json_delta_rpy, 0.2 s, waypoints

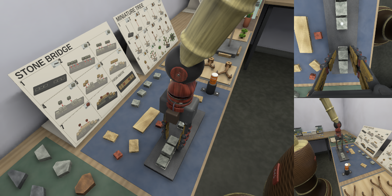R 500 54 53, 1 0 -100, -100 0 -1, 43. Base. Camera 397 365 545, 39 -60 -70, -86 -51 -4

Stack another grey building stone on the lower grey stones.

{"arm": {"position": {"x": 0.0, "y": 0.0, "z": 15.0}, "rotation": {"roll": 0.1, "pitch": -0.1, "yaw": 0.0}}, "base": {"forward": 0.3, "left": -0.5, "turn_left": 0.0}}
